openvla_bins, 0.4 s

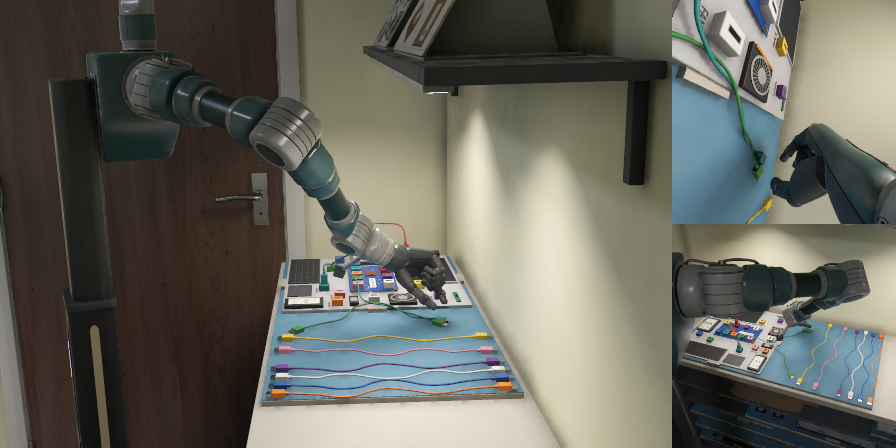R 203 156 1656, 58 76 -29, 63 -19 76, 14, tips 15 27 124, 15 67 125, 6 44 75, -10 40 66, -21 39 59. Camera 593, -3 -97 -23

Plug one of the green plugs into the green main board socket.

129 130 123 131 155 135 36 128 128 128 128 128 128 128 128 128 128 128 128 128 128 128
